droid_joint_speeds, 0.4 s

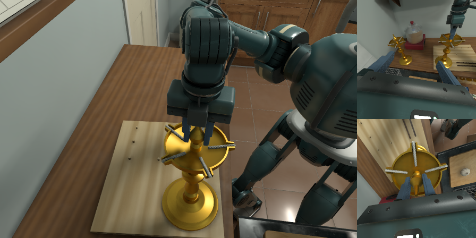R joints 118 19 -92 67 -68 107 -169, 507 -101 296, -1 -1 -100, -64 77 0, 29. L joints 80 63 -16 131 -93 87 13, 385 218 419, 82 -44 -37, -56 -74 -37, 110. Torso joints 318. Base. Camera 740 126 667, -45 -55 -70, -79 62 1

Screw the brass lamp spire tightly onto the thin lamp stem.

[0.00, 0.00, -0.01, 0.01, 0.01, 0.00, 0.09, 1.00, 0.00, 0.00, 0.00, 0.00, 0.00, 0.00, 0.00, 0.00, 0.000, 0.000, 0.000, 0.000]
